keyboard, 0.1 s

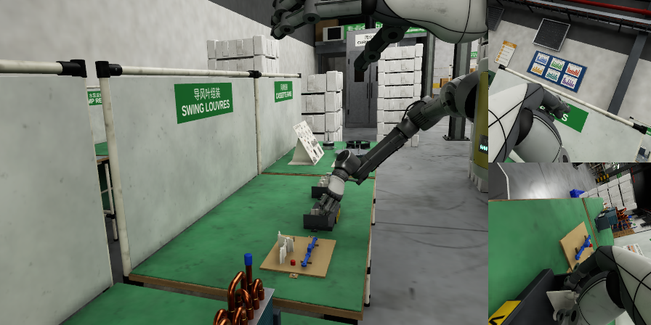R 286 500 1346, -52 85 10, -20 -1 -98, 16, tips 16 34 134, 25 67 136, 7 66 134, -11 44 71. L 96 -51 429, -54 33 77, 82 40 40, 104, tips 9 10 133, 25 -112 135, 6 -113 135, -11 -113 131. Base. Camera 557, -1 21 98, 100 5 0

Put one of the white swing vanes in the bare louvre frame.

R> a1 r11 z3
